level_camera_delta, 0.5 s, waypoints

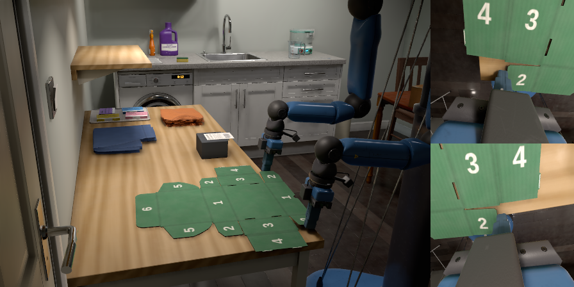R 198 603 1387, -14 99 -2, -27 -2 96, 0. L 277 602 996, -13 99 -3, -12 1 99, 0. Base. Camera 626, 0 34 94, 100 -1 0

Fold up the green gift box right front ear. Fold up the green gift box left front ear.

R509461471496517512500 L498461531499484514500 B500500500
